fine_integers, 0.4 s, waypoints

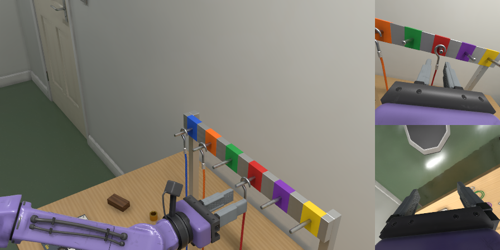R 356 51 242, 0 0 -100, 0 100 0, 94. L 796 373 542, 91 41 0, 41 -91 6, 32. Base. Camera 586 -276 1149, 15 84 -53, 98 -18 -1
35587,5114,24168,-8,-31411,3,9400,79640,37276,54246,-19967,-4920,-20263,3180,0,0,0

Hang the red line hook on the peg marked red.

35533,5119,24191,-7,-31423,0,9400,74429,34947,54297,-19981,-4939,-20234,3180,4,-1,0
